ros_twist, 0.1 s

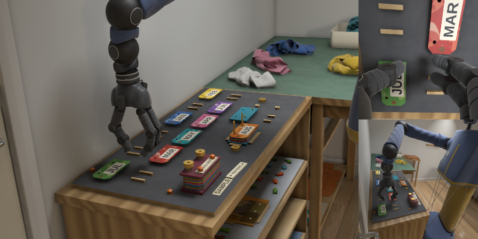R 711 210 71, -3 -1 -100, -98 -20 4, 40, tips 0 -32 176, 15 30 178, -15 30 178. Base. Camera -189 1099 617, 60 -72 -36, -78 -62 -6

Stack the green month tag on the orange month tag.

twist: {linear: {x: 0.081, y: 0.177, z: -0.038}, angular: {x: 0.00, y: 0.00, z: 0.00}}
gripper: {position: 0.040}
thumb: {thumb_x: 0.000, thumb_y: 0.000, thumb_z: 0.000}
index: {index_x: 0.000, index_y: 0.000, index_z: 0.000}
middle: {middle_x: 0.000, middle_y: 0.000, middle_z: 0.000}
cmd_vel: {linear: {x: 0.000, y: 0.000}, angular: {z: 0.00}}
